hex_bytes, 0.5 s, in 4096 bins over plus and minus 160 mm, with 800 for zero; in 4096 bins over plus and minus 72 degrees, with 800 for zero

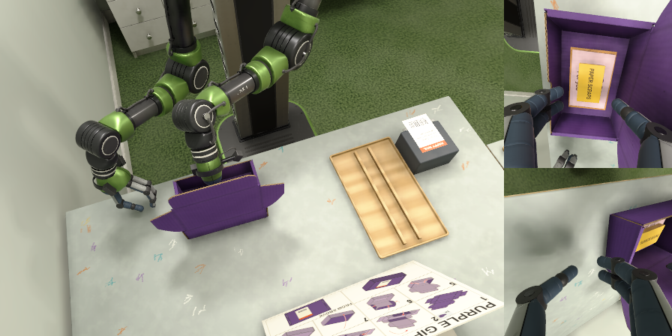R -366 903 383, 49 84 -24, 87 -42 26, 28, tips 0 -24 145, 12 21 146, -12 22 147. L -162 862 410, -2 100 1, 28 1 -96, 69, tips 0 44 145, 12 -43 147, -12 -43 147. Base. Camera 974, -7 88 47, 100 8 0

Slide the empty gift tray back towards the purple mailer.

7FE804801800800800C6B800800800800800800800800800C316C474C97B4A735171D800800800800800800800800800800800800
